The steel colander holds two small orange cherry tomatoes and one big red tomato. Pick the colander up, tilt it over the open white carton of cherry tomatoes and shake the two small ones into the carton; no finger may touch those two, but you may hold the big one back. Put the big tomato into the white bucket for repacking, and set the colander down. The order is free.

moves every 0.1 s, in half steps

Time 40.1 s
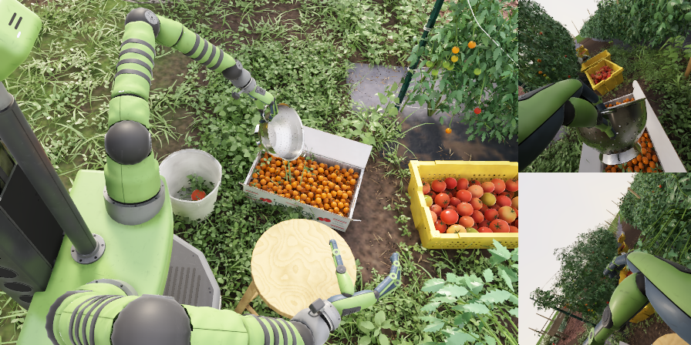C555 R566720350526500597597500474118t515472641i523610644m506610644e468652286 L519821538515598489403516516004t517472648i521451644m506454643e416711529

L493394430474526472500e426512497
L497394424474528474500e442508495
L499396424476528474500e456512497
L501396422476528474500i496526486m500509495e464510497
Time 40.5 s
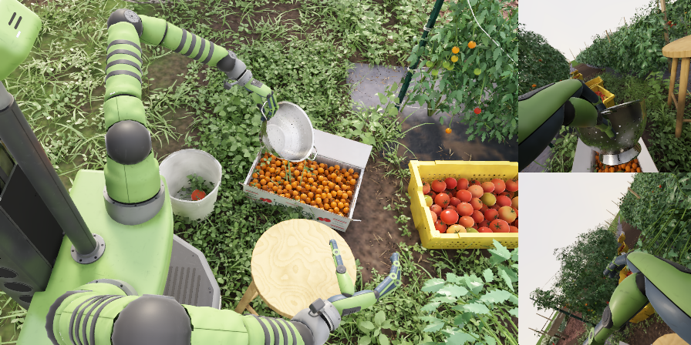C555 R566720350526500597597500474118t515472641i523610644m506610644e468652286 L519802524527592471410535528004t517472648i521451644m506454643e405712528

L503398422476528474500e472514498
L503400420474528476500e482518500
L505404416474528476500m499508496e490522502
L507408410476530476500e500524504
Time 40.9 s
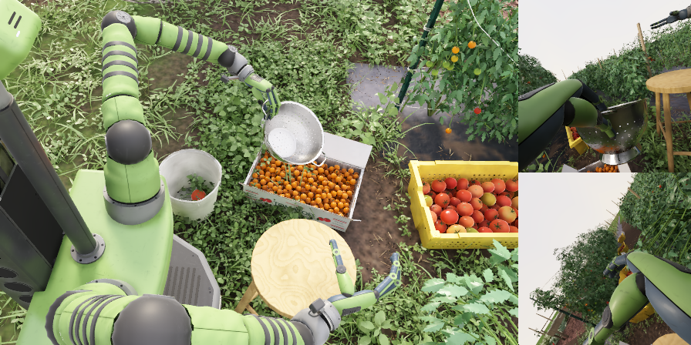C555 R566720350526500597597500474118t515472641i523610644m506610644e468652286 L521784508533582453422552536004t518472648i522451644m507454643e401713527

L511414406476532478500e508526506
L515422400478532480500e526534510
L519432394478534482500e540536511
L522442388480534484500e550536511
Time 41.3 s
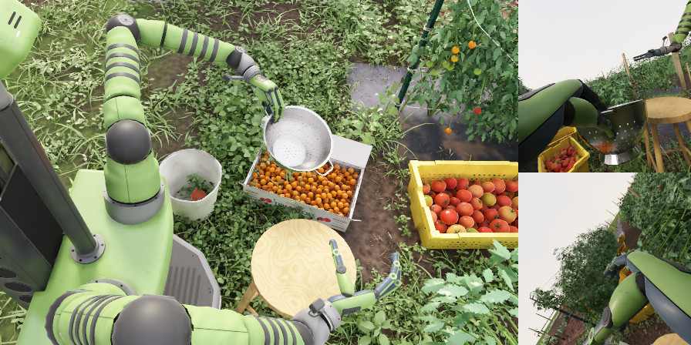C555 R566720350526500597597500474118t515472641i523610644m506610644e468652286 L524770490531571436437565542004t517472648i522451644m506455644e404718529

L524454382480536486500e566536511
L528462378482536488500e576544511
L530472376484536490500e594544507
Re502500502 L534484376486536492500e602544503
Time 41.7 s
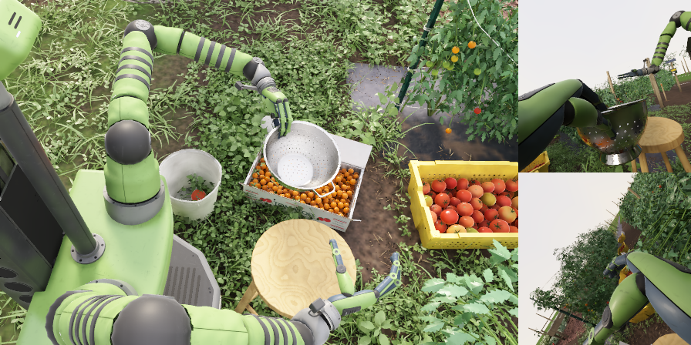C555 R566720350526500597597500474118t515472641i523610644m506610644e468652286 L529762468519562424452574548004t517473648i522451644m506455644e418724531

L534494374488534494500e610544496
L536500373490534496500e620544490
L536508373492534496500e626542480
L538512373492534496500e632544470
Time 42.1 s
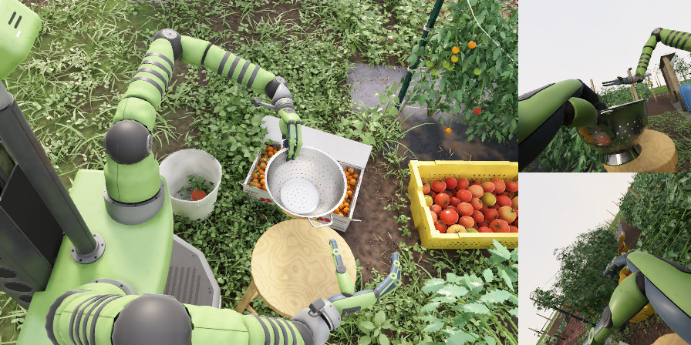C555 R566720350526500597597500474118t515472641i523610644m506610644e468651286 L535763445503557418465577553004t517473648i522452644m506455644e439730529

L538512371492534498500e633544460
L540512371494534498500e637544448
L538514373494534498500e635542438
L536516377494532498500e629538430
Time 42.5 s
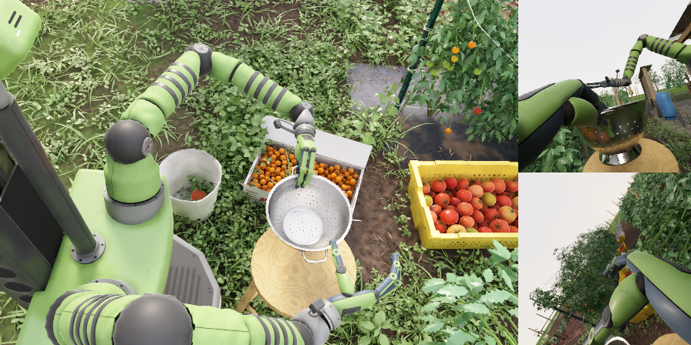C555 R566720350526500597597500474118t515472641i523610644m506610644e468651286 L541765422485554417477579556004t517473648i522452644m506455644e464737521

L531526396494526498500e611540430
L521546428496518498500e575546445
L511562462e541550463
L504560484e518544480
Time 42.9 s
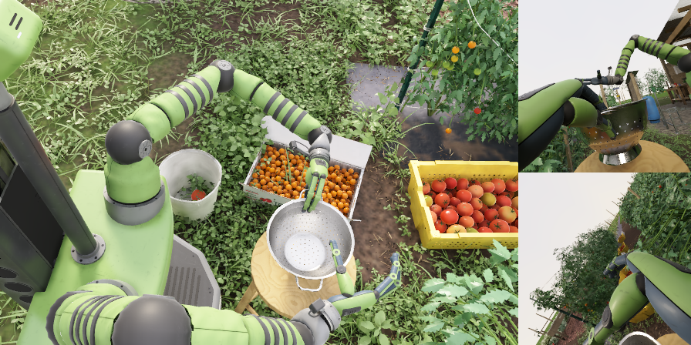C555 R566720350526500597597500474118t515472641i523610644m506610644e468652286 L546773407475553419485580558004t517473647i522452644m506455644e479744511

L500550496498500500500e506540488
L498536498e502532492
L498526500496500498500t503479498i497516493m500505497e502522494
L498514500t500496500i499503499m500501500
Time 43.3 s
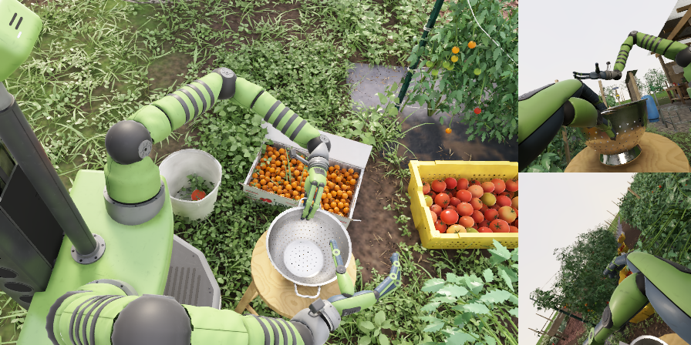C555 R566720349526500597597500474118t515472641i523610644m506610644e468652286 L546781407475553419486581557005t518473647i522451644m507455643e480750510

Lt500501500i500499500m500499500
Li500499500m500498500
Lt500501500i500499499m500498499
Lt500501500i500499499m500497499
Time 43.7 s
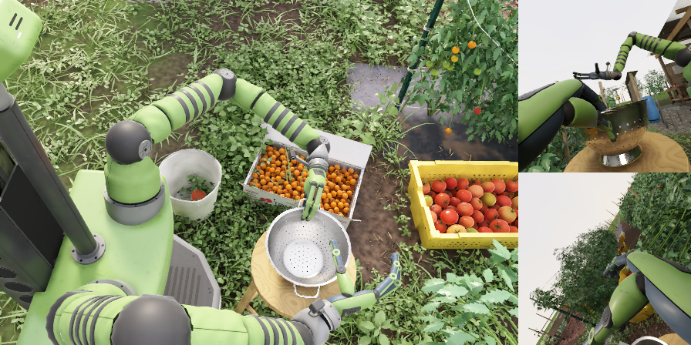C555 R566720350526500597597500474118t515472641i523610644m506610644e468652286 L546782407475552418486582556011t517476647i522448644m507453644e480750510

Lt499508500i500490499m500490500
Lt498516499i501482499m500483500
Lt498524497i500480500m499483500
Lt498526495i500485500m499481500
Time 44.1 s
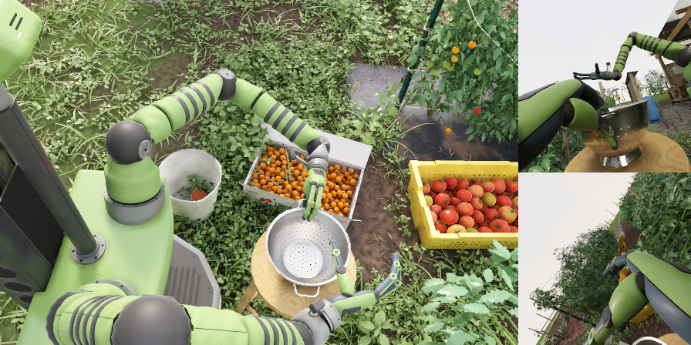C555 R566720350526500597597500474118t515472641i523610644m506610644e468652286 L546782407475552418486582556043t515492646i523431643m506437643e480750510

Lt499516497i500492501
Lt500501500
Lt500492501
Lt500490502
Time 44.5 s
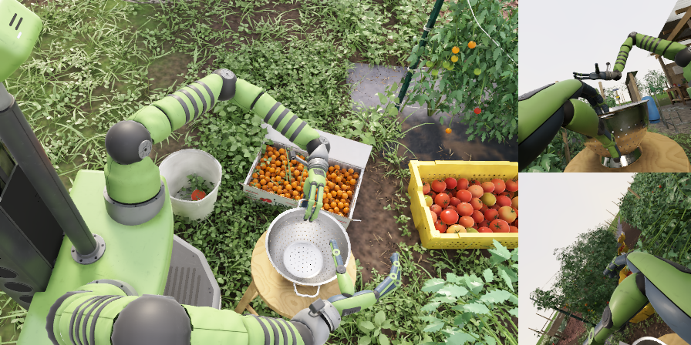C555 R566720350526500597597500474118t515472641i523610644m506610644e468652286 L546782407475552418486582556064t515502644i523423644m506424643e480750510

Lt500492501
hold
Lt500498500
hold
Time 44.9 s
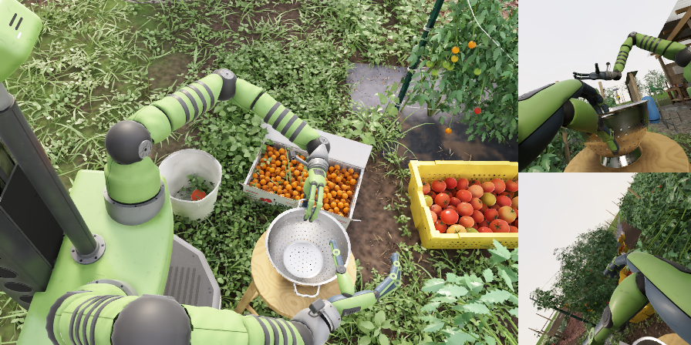C555 R566720350526500597597500474118t515472641i523610644m506610644e468652286 L546782407475552418486582556056t515494646i523423644m506424643e480750510

hold
hold
hold
hold
hold
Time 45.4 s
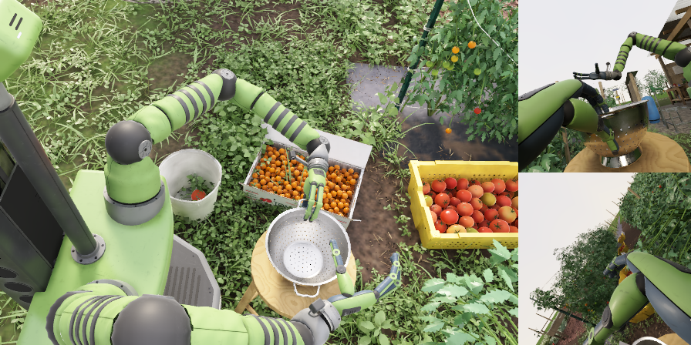C555 R566720350526500597597500474118t515472641i523610644m506610644e468652286 L546782407475552418486582556056t515494646i523423644m506424643e480750510

L502492506t500503500i500498500m500497501
L504484514
L510470530t500508499i500493500m500492500
L517456542t500503500i500498500m500498500
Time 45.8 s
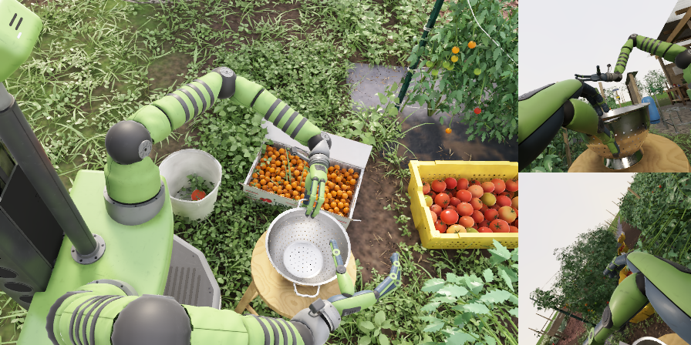C555 R566720350526500597597500474118t515472641i523610644m506610644e468652286 L547779410475552418486582556066t515500645i523419644m506418644e480749510

L523442556t500506499i500494500m500494500
L525434566t500503499i500497500m500497500
L529424574t500508498i500492500m500492500
L531422578t500503499i500497500m500498500
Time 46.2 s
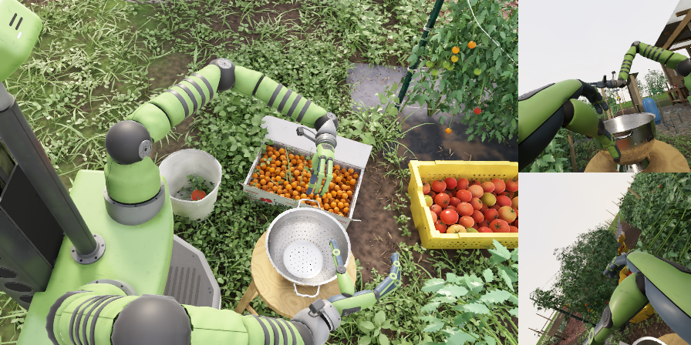C555 R566720350526500597597500474118t515472641i523610644m506610644e468652286 L552767422475552418486582556078t515506644i523413644m506412644e479742512

L529426572t500507499i500493500m500494500
L525436562t500503500i500497500m500497500
L517454544t500506501i500492500m500492500
L510468528t501510499i500490499m500490499
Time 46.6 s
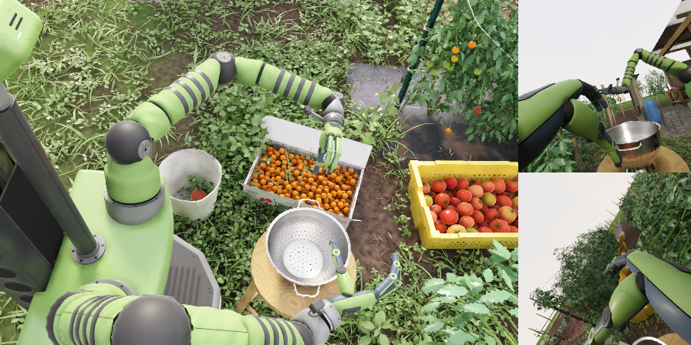C555 R566720350526500597597500474118t515472641i523610644m506610644e468652286 L556757433475552418486582556090t515511644i523406644m506406644e479735512

L504482514t501507500m500491500
Lt500506499m500495500
L498496500t500503499i500499500
hold
